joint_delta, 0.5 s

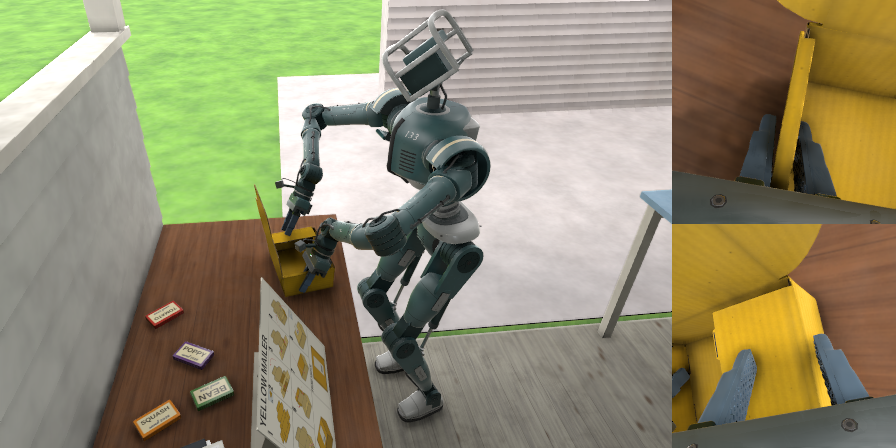R joints 75 44 -102 115 38 -54 95, 476 -101 873, 52 27 -81, 0 -95 -32, 50. L joints 79 29 -115 104 36 -69 95, 483 125 809, 52 10 -85, 0 -99 -11, 16. Torso joints 413. Base. Camera 742 1297 1839, -25 -79 -56, -95 30 0

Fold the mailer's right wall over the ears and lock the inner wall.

R503500500503504497499500 L502517507513505510504499 T498 B500500500
